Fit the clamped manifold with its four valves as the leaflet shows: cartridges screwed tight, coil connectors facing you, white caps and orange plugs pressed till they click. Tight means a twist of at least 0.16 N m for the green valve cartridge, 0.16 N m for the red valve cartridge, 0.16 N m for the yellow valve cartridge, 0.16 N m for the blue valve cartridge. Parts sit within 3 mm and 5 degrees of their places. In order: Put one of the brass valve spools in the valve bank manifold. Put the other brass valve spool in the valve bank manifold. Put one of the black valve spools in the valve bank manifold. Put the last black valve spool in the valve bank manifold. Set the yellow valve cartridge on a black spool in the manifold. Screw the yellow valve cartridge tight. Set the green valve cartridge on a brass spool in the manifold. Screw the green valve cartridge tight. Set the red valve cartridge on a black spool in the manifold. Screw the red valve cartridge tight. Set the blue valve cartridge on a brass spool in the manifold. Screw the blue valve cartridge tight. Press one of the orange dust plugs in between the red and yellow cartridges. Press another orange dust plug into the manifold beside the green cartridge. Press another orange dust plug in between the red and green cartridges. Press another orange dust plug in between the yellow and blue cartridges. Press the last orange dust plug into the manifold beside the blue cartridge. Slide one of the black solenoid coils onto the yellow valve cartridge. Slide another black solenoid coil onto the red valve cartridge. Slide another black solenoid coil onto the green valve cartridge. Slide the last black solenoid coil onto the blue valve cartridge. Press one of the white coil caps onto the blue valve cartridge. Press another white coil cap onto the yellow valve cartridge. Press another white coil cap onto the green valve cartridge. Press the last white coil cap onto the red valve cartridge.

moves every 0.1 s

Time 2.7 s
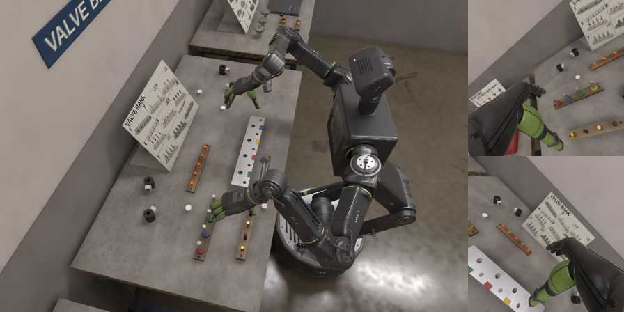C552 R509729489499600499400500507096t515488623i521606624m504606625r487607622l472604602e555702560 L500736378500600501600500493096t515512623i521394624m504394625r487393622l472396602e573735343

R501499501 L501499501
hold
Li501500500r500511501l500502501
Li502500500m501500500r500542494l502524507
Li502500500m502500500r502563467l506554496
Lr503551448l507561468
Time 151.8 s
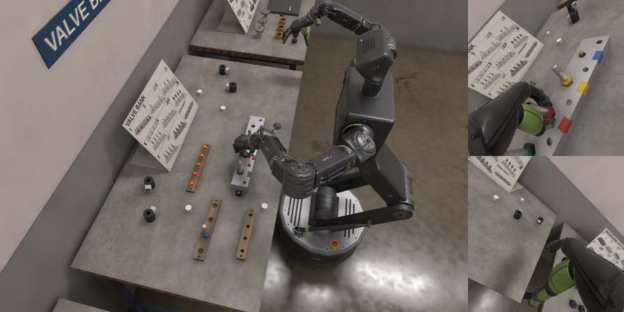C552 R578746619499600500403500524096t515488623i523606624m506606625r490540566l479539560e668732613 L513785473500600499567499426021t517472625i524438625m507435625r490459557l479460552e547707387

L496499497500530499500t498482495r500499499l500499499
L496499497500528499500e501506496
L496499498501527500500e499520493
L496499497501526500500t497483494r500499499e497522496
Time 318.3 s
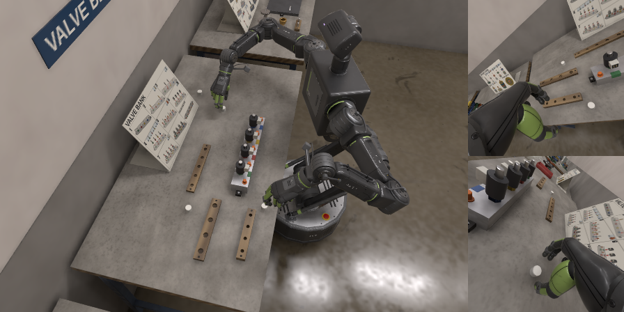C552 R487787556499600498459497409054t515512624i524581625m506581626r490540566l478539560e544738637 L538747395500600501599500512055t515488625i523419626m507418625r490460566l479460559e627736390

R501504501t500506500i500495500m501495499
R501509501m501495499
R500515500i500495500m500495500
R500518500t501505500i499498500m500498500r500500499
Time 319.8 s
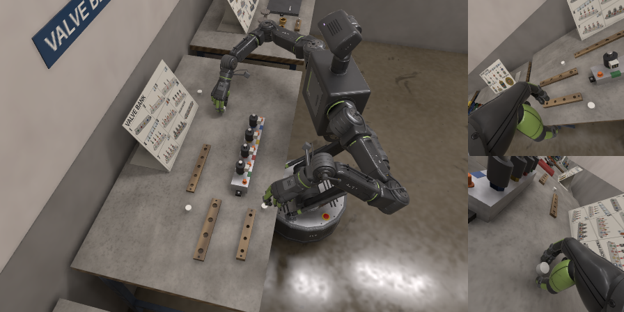C552 R487796556499600497459497409031t515523625i524569626m506569625r490540566l479539560e544741637 L538747395500600501599500512055t515488625i523419626m507418625r490460566l479460559e628736390

R500500501t500505500i500494500m500495500
Rt500505500i500495500m500495500
Rt500505500i500494500m500494500
Rt500506500i500494500m500495500
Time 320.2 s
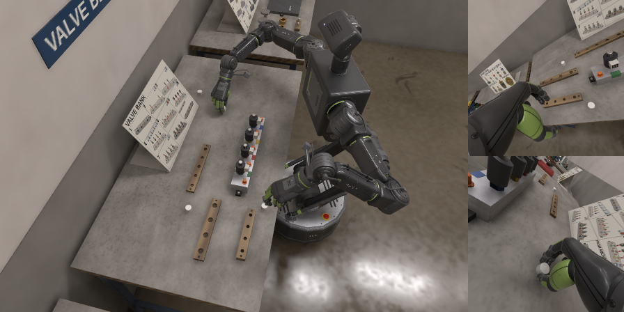C552 R487796556499600497459496409020t515528625i524563626m506563625r490540566l479539560e544741637 L538747395500600501599500512055t515488625i523419626m507418625r490460566l479460559e628736390

Rt500500499i500499500m500497500
Rt501510497i499495498m500497498r500500499l500500499
Rt502519494i498492496m499493496r500500497l500500498
Rt502525491i498488495m499490495l501500497
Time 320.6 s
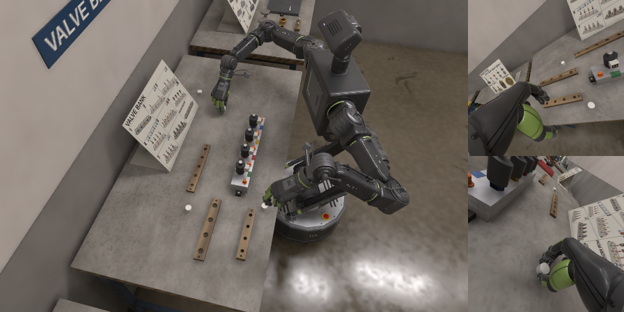C552 R487796556499600497459496409017t515529624i524561626m506561625r490540565l479539559e544741637 L538747395500600501599500512055t515488625i523419626m507418625r490460566l479460559e628736390

Rt502524492r500500497
Rr500500497l501500497
Rr500500497
Rt502522492r500500497l500500498
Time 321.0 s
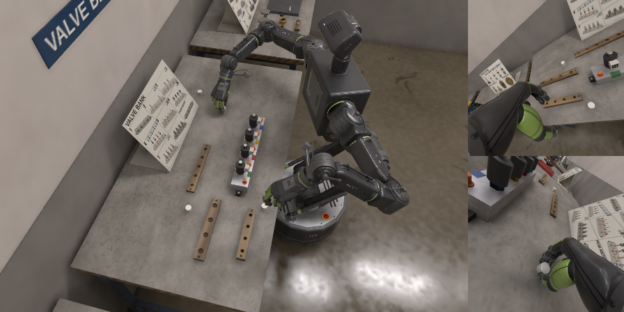C552 R487796556499600497459496409015t515531624i524561625m506561625r491540561l480539555e544741637 L538747395500600501599500512055t515488625i523419626m507418625r490460566l479460559e628736390

Rr500500497l500500498
hold
R501498501r500501497l500501498
hold
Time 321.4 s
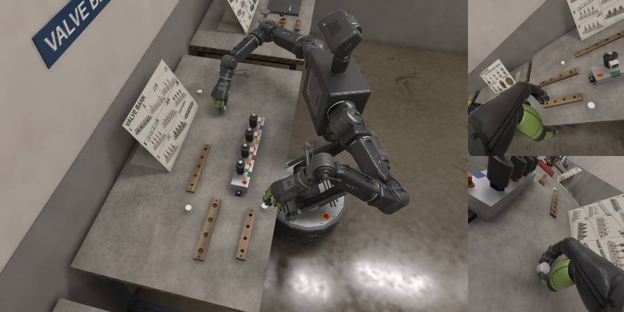C552 R487796556499600497459496409015t515531624i524561625m506561625r491540558l479539553e544741637 L538747395500600501599500512055t515488625i523419626m507418625r490460566l479460559e628736390

hold
R500500501r499501499l500501499
hold
R502494499500501500500
R504484497500502500500r500502499l500501499
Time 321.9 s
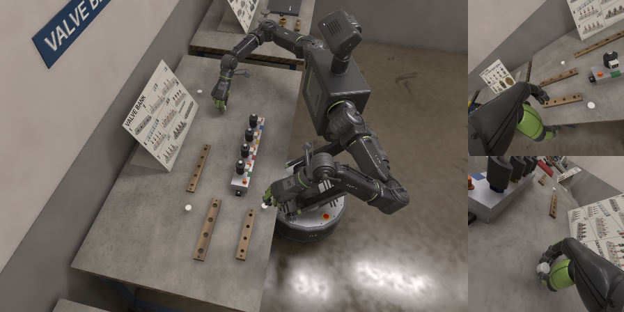C552 R488794555499600497458497409015t515531624i524561625m506561625r490541557l479541551e545741637 L538747395500600500599500512055t515488625i523419626m507418625r490460566l479460559e628736390

R511474490500507500500e500486502
R521468478500515500500e497485499
R528467470500522500500
R530468468500526499500
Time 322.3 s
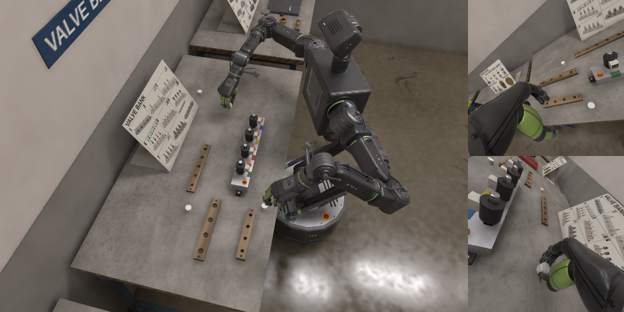C552 R497781546498600498437497422015t515531624i524561625m506561625r490543556l478542551e543736637 L538747395500600500599500512055t515488625i523419626m507418625r490460566l479460559e628736390

R529470469500527499500
R529470469500529499500
R529470468499530499500
R529469468499529499500e459474443
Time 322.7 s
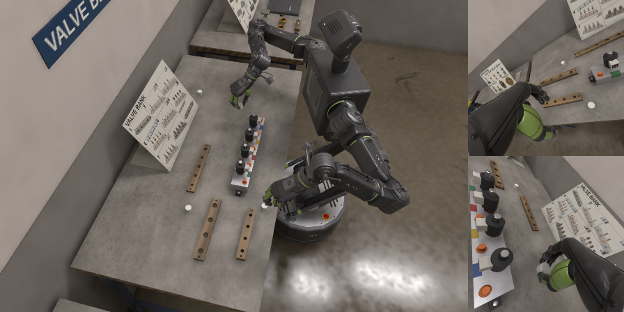C552 R509768532497600498410496456015t515531624i524561625m506561625r490543556l478542551e530731624 L538747395500600500599500512055t515488625i523419626m507418625r490460566l479460559e628736390

R530473468500527499500e461472433
R533480466501525498500e467468425
R529490470501519498500e481464433
R519502481501511499500e493470457
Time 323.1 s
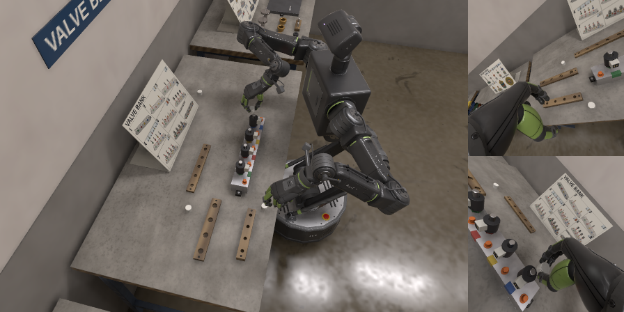C552 R521762519496600500401496487015t515531624i524561625m506561625r490543556l478542551e517717595 L538748394500600501599500512055t515488625i523419626m507418625r490460566l479460559e628736390

R510507492500505499500e499483479
R504504499
R501501501500501500500
hold
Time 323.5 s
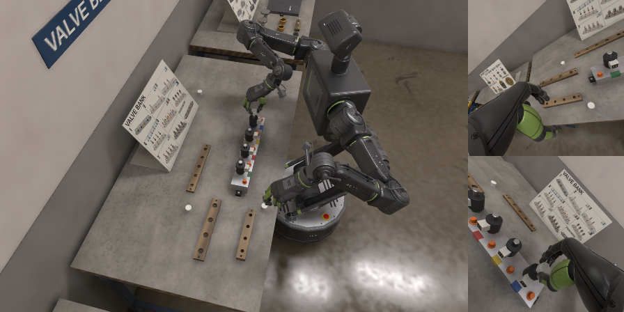C552 R523763518496600500401496490015t515531624i524561625m506561625r490543556l478542551e516713590 L538747395500600500599500512055t515488625i523419626m507418625r490460566l479460559e627736390

hold
R501500500
R501501500e501495498
R501502500e501492499
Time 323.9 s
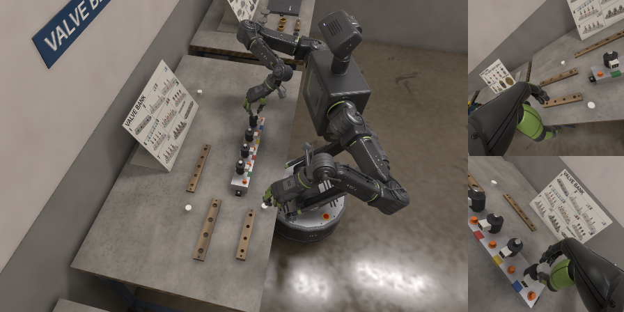C552 R523764517496600500401496490015t515531624i524561625m506561625r490543556l478542551e516712589 L538748394500600501599500512055t515488625i523419626m507418625r490460566l479460559e628736390

R501501500e501492499
R500502501t501521493i497487496e501494500
R499503502e500498502
R499503502e499501502
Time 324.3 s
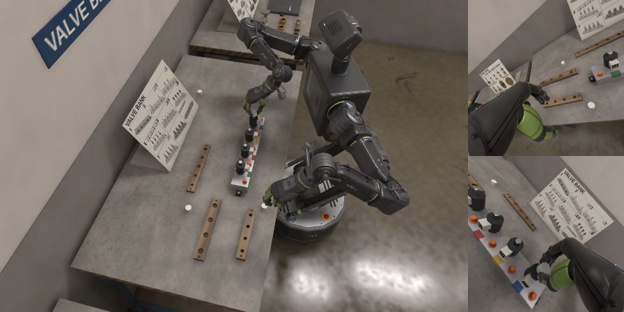C552 R522765517496600500401496490015t515531624i523561626m506561625r490543556l478542551e517710589 L538747394500600501599500512055t515488625i523419626m507418625r490460566l479460559e627736390

R500504502e499502500
R501505501
R501505500
R501505501
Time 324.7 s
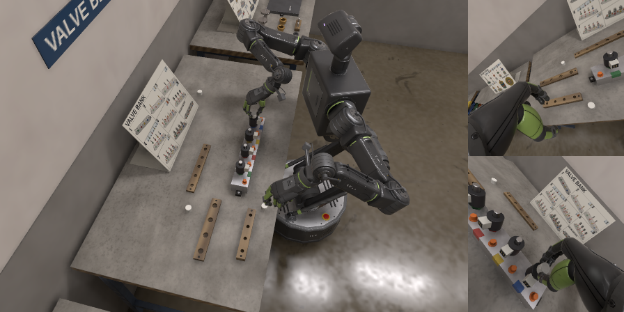C552 R522768517496600500401496490015t515530624i523561626m506561625r490543556l478542551e517711589 L538747394500600501599500512055t515488625i523419626m507418625r490460566l479460559e627736390

R501506501
R501506501
R501505501
R501506501
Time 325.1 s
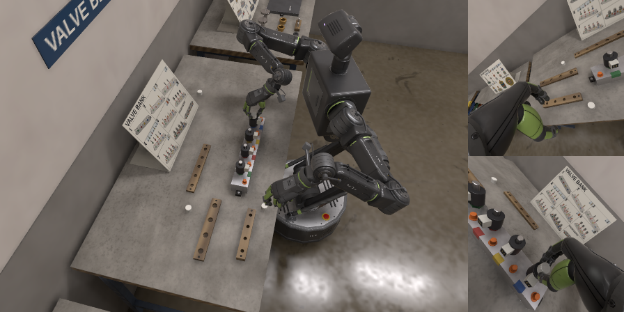C552 R522769517496600500401496490015t514531624i523560626m506561625r490543556l478542551e516712589 L538747395500600501599500512055t515488625i523419626m507418625r490460566l479460559e627736390

R501508501
hold
R500499501500500500500
R500499501500500499500
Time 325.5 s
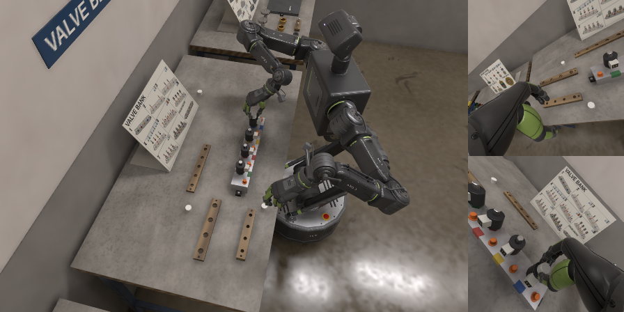C552 R522769517496600500401496490015t514531624i523560626m505561625r490543556l478542551e516712588 L538747394500600501599500512055t515488625i523419626m507418625r490460566l479460559e628736390

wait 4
R501500501t502518494i498489496m500491496
R501499501t501508498i499496499m500496499
R501499501500499499500t500499500i500501500m500501500
Rt500497500i500503500m500503500
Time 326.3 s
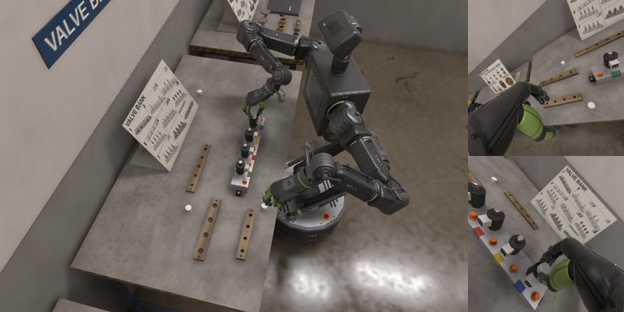C552 R522769517497600500401497490017t514530624i523562626m505562625r490543556l478542551e516712589 L538747394500600501599500512055t515488625i523419626m507418625r490460566l479460559e627736390

R501499501500500500500t500495500i500504500m500504500
R500498501t500487500i500514499m500513500r500500503l500499503
R499489502t501490500i500516499m501514500r500499504
R496480506t501494500i500510499m501509500r500498507l501498506
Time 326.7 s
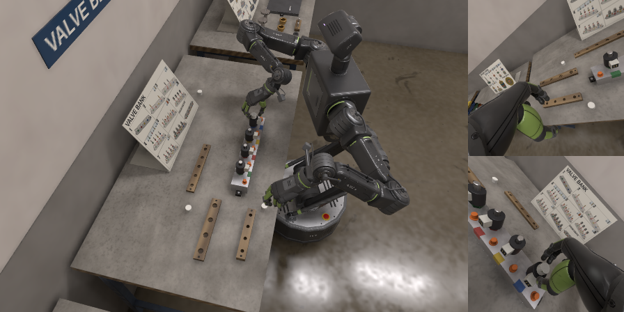C552 R522767517497600500401497490040t514519624i524574625m505574625r490542558l478541553e517711589 L538747394500600501599500512055t515488625i523419626m507418625r490460566l479460559e627736390

R484480519i500502500m501502500l500499503
R470485532i500498500r500501503
R462492540m500499500r500500502l500500502
R460499543m500499500r500500502
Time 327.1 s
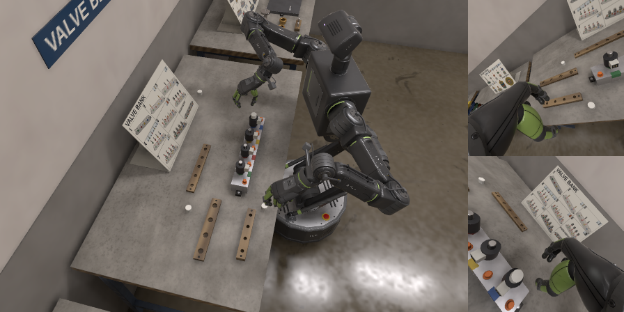C552 R511761529497600500401497490043t515518624i524576625m506576625r490542563l478540556e522712608 L538747395500600501599500512055t515488625i523419626m507418625r490460566l479460559e627736390

R460502543r500499503e524513548
R461502543r500499501l501500502e526510542
R461502543r500499501e525511535
R460502544e524511530
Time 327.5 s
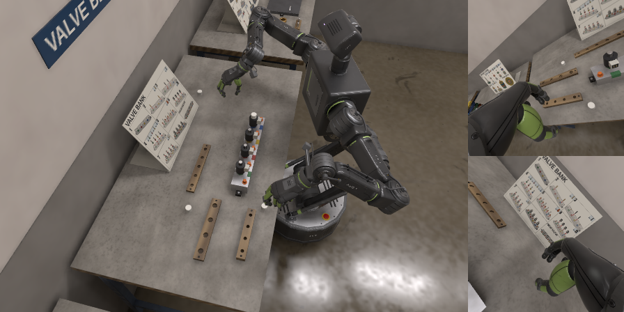C552 R494762547498600500401498490042t515518624i524576625m506575625r490540566l479539559e533717626 L538747394500600501599500512055t515488625i523419626m507418625r490460566l479460559e628736390

R460502544
R461502544500501501500
R460502544
R460502543
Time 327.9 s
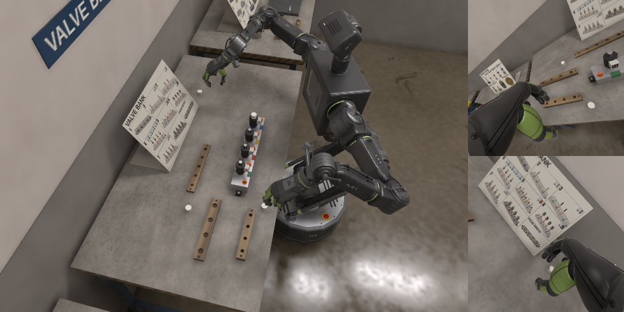C552 R476763566498600500400498490042t515518624i524576625m506575625r490540566l479539559e541721635 L538747395500600501599500512055t515488625i523419626m507418625r490460566l479460559e628736390

R461502543
R462505542e505502504
R468517536
R475530528501500501500
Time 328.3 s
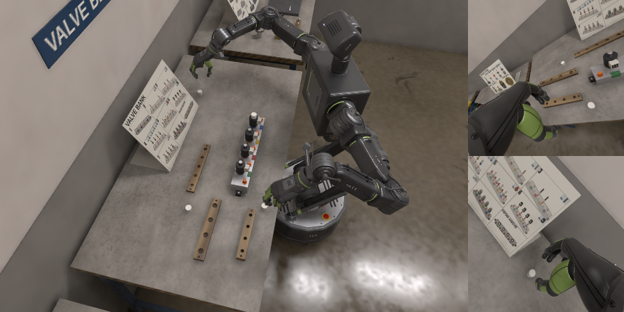C552 R460767583498600499401498490042t515518624i524576625m506575625r490540566l479539559e543724637 L538747395500600500599500512055t515488625i523419626m507418625r490460566l479460559e627737390

R487542515
R497545504
R501537500
R501523500
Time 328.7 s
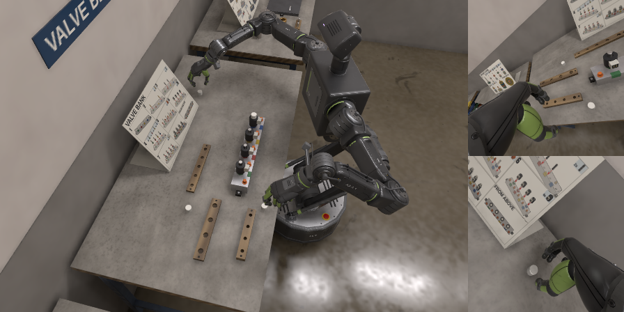C552 R457785587498600500401498490042t515518624i524576625m506575625r490540566l479539559e543730637 L538747395500600500599500512055t515488625i523419626m507418625r490460566l479460559e627737390

R501510500
hold
hold
R501499500
hold
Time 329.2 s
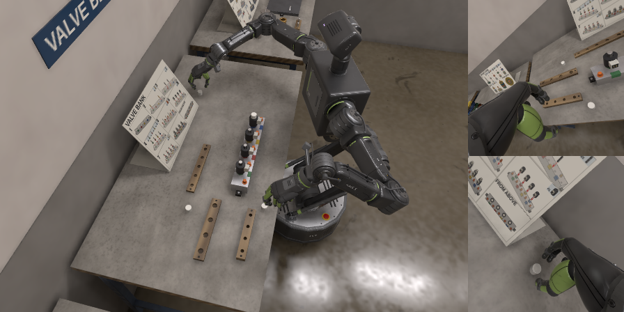C552 R457787587498600500401498490042t515518624i524576625m506575625r490540566l479539559e543731637 L538747395500600500599500512055t515488625i523419626m507418625r490460566l479460559e627737390

hold
R500503500t500505500i500496500m500495500
R499508499
R499514498i500496500m500495500
R499517498499500500500t500504500i500496500m500495500
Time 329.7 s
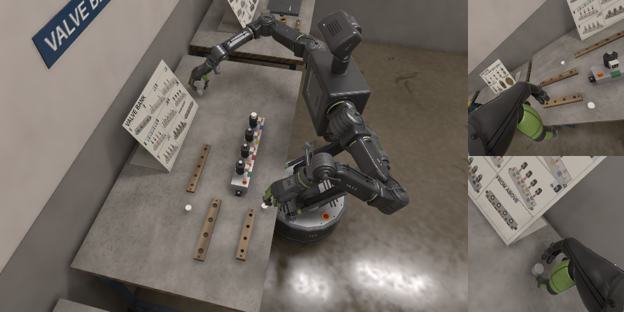C552 R456791586498600500401498490034t515522624i524572625m506571625r490540566l479539559e542732636 L538747395500600500599500512055t515488625i523419626m507418625r490460566l479460559e627737390

R499515499t500504500i500496500m500495500e498503498
R500509500i500496500m500495500e499500499
R500504500500501501500t500504500i500496500m500495500
Rt500504500i500496500m500495500
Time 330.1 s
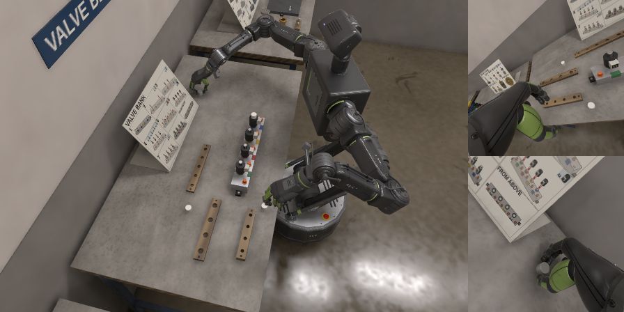C552 R456796586497600499400497491024t515526624i524567625m506564625r490540566l479539559e541733635 L538747395500600500599500512055t515488625i523419626m507418625r490460566l479460559e628736390

Rt500504500i500496500m500495500
Rt500499500i500496500m499500500
R501499501i500496501m500501500
Ri500496501
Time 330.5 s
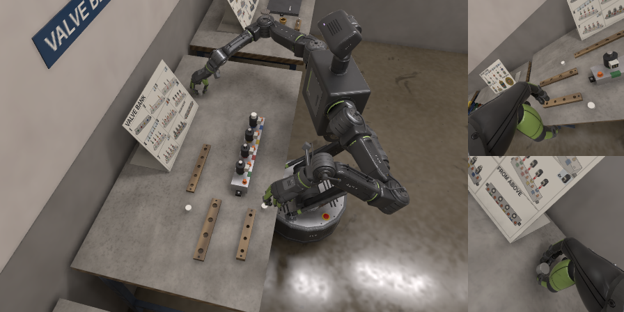C552 R456796586497600499400497491021t515527625i524562625m506563626r490540566l479539559e541733635 L538747395500600501599500512055t515488625i523419626m507418625r490460566l479460559e628736390

Ri500495500
Ri500493499
Rt500504499i500497499m500498499
Rt501511497i499496498m500495498r500501498l500500499
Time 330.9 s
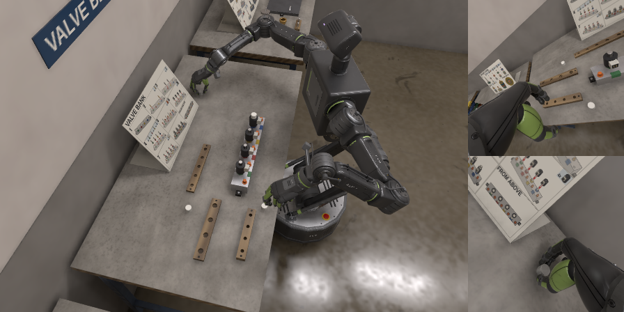C552 R456796586497600499400497491019t515526624i524557626m506563625r490540566l479539559e541733635 L538747395500600500599500512055t515488625i523419626m507418625r490460566l479460559e628736390

Rt501513497i499496498m500495498r500500497l500500497
Rt501513497i499495498m500495498
Rt501514497i499493498m499494498r500500497l501500497
Rt501515496i498492497m499493497r500500497
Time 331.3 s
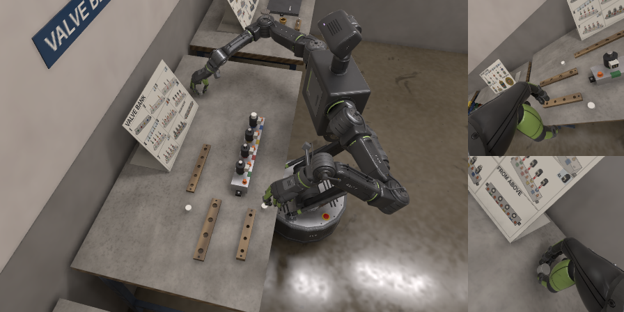C552 R456796586497600499400497491016t515529624i524558625m506562625r490540563l479539556e541733635 L538747395500600500599500512055t515488625i523419626m507418625r490460566l479460559e628736390

Rl501501498
Rm500492497r500500497l500500498
Rl500500498
hold
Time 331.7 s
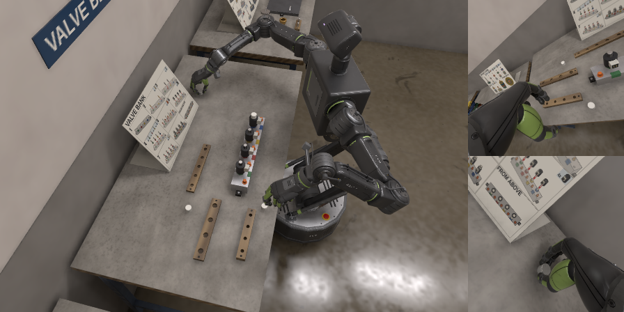C552 R456796586497600499400497491015t515529624i523558625m506562625r491540559l479540553e541733635 L538747395500600500599500512055t515488625i523419626m507418625r490460566l479460559e628736390

Rm500493497r499501498l500501498
R501497501
R501488501
R500475500i499493498r500501498l500501499
R500459500
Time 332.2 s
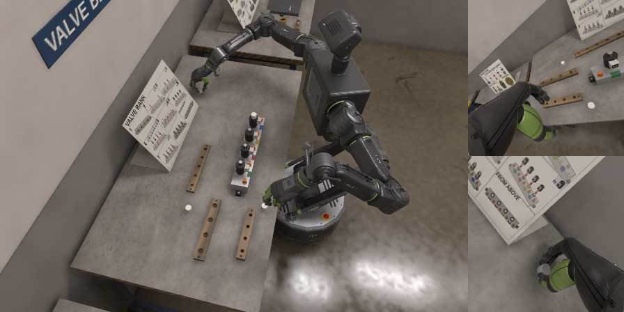C552 R456791586497600499400497491015t515529624i523558625m506562625r490541557l479541552e542732636 L538747395500600500599500512055t515488625i523419626m507418625r490460566l479460559e628736390

R501447499
R503442496r500502499e501479500
R508446489t501516495i498492497m500492496
R518463473t501515496i498493497m500493497
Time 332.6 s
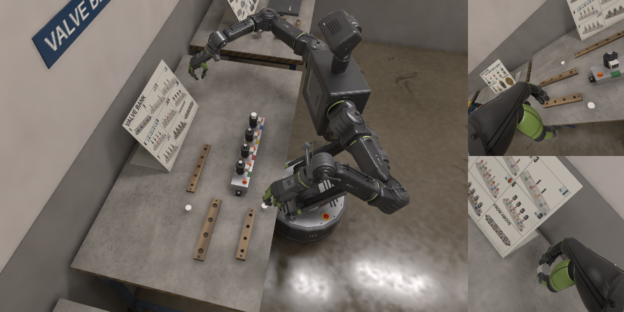C552 R457768584497600499400497491015t515529624i524558625m506562625r490543556l478542551e542724636 L538747395500600500599500512055t515488625i523419626m507418625r490460566l479460559e628736390

R529483458t501516495i498492497m500492497
R533493452t502518495i499491497m499491497
R533496450t502520494i499490497m499490496e486491486
R534497450500499499500t502521493i498490496m499489495e483488481
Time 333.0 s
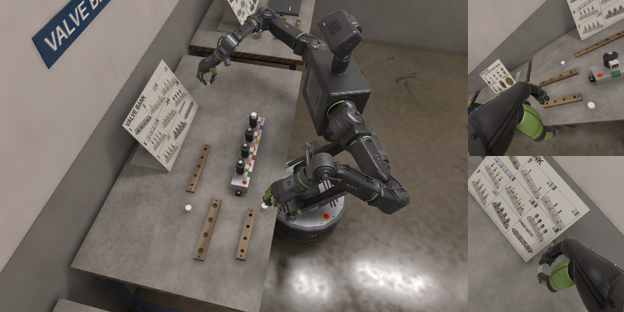C552 R471763564496600500400496491015t515530624i524557625m506562625r490543556l478542551e538721632 L538747395500600500599500512055t515488625i523419626m507418625r490460566l479460559e628736390

R535497450
R534497451
R534497450
R535497450499500499500
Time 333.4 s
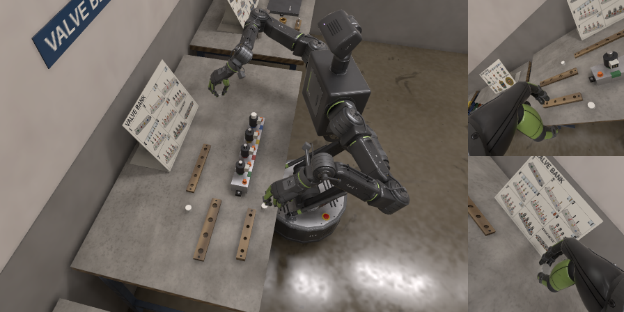C552 R485762542497600500401497491014t515530624i523557625m506561625r490543556l478542551e529717620 L538747395500600500599500512055t515488625i523419626m507418625r490460566l479460559e628736390

R535497451e478487458
R534497451e479486452
R534496451e481488448
R534497452e485490445
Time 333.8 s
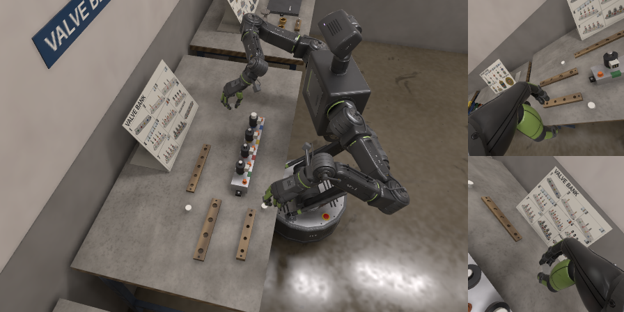C552 R500761520497600500400497491014t515530624i523557625m506561625r490543556l478542551e519712600 L538747394500600500599500512055t515488625i523419626m507418625r490460566l479460559e628736390

R534497452e489490442
R533497454e493492443
R530499459500499499500e497495449
R521504472e500499463
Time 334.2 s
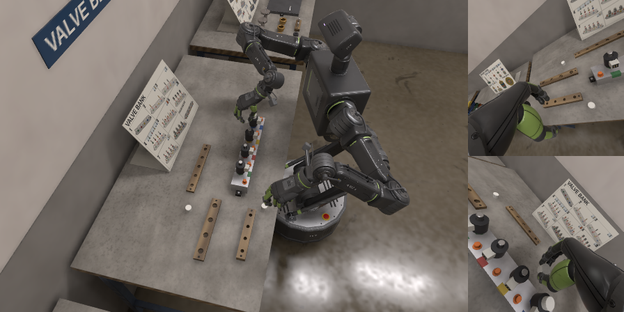C552 R514760500497600500401497490014t515530624i523557625m506561625r490543556l478542551e516708576 L538747394500600501599500512055t515488625i523419626m507418625r490460566l479460559e627736390

R512507485
R504505495499500500500t501518494i499492497m500491496
R501502500t501514496i499493498m500492497
hold
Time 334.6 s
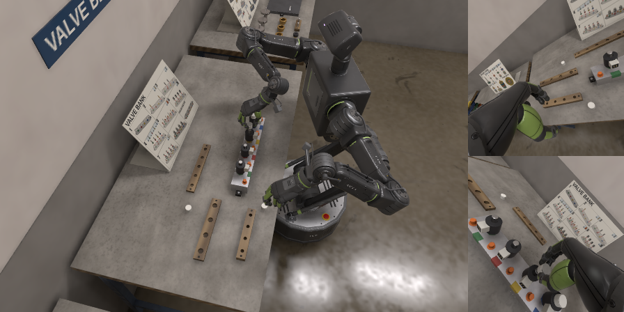C552 R517762496497600500401497490015t515530624i524557625m506562625r490543556l478542551e516709571 L538747395500600500599500512055t515488625i523419626m507418625r490460566l479460559e627736390

hold
hold
R501501499
R502503499
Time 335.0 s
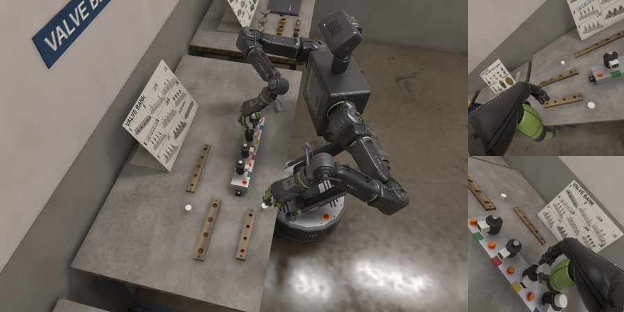C552 R517763495497600499401497490015t515530624i524557625m506562625r490543556l478542551e516709570 L538747394500600501599500512055t515488625i523419626m507418625r490460566l479460559e627736390

R502503499
R501502500
R500502501
R499502503
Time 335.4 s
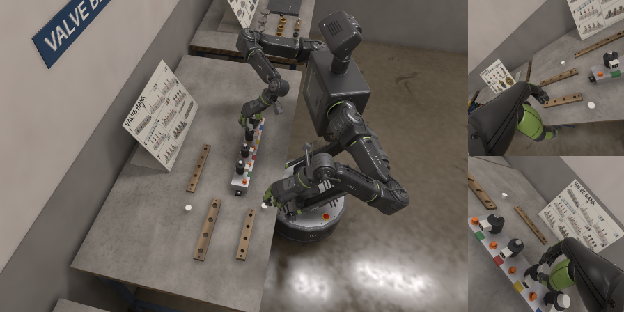C552 R517764495497600499401497490015t515530624i524557625m506562625r490543556l478542551e516710569 L538747394500600501599500512055t515488625i523419626m507418625r490460566l479460559e627736390

R499503503
R500504501
R501505501
R502506501t501516495m500491496
